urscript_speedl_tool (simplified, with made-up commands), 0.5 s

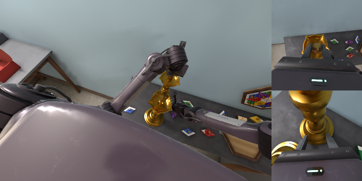R 214 780 338, -23 77 60, 93 0 35, 60. L 198 498 384, 25 90 36, 86 -3 -52, 32. Base. Camera 816, 0 88 48, 100 0 0

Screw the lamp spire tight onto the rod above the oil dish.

right: speedl(in_tool([-0.009, 0.000, 0.014, 0.01, 0.00, 0.01]), a=5)
right: rq_move(115)
left: speedl(in_tool([-0.005, -0.001, 0.012, 0.00, 0.00, 0.00]), a=5)
left: rq_move(255)
set_base([0.000, 0.000, 0.000])
